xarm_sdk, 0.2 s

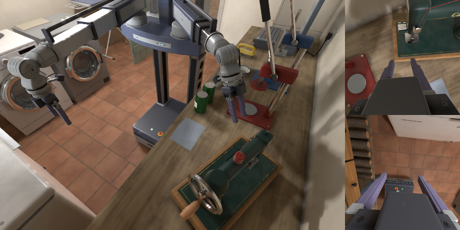R 775 2 142, 0 0 -100, 0 -100 0, 80. L 412 634 174, 17 47 -86, 94 -34 0, 41. Camera 920 654 667, -57 -37 -74, -53 85 -1
right.set_servo_cartesian([774.9, 2.1, 142.3, 179.9, 0.1, 0.0])
right.set_gripper_position(850)
left.set_servo_cartesian([412.1, 633.6, 174.3, -180.0, -30.1, 70.1])
left.set_gripper_position(433)

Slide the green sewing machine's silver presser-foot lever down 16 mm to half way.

right.set_servo_cartesian([775.0, 2.3, 142.4, 180.0, 0.1, 0.0])
left.set_servo_cartesian([407.5, 620.2, 174.0, -180.0, -29.9, 70.0])
left.set_gripper_position(810)
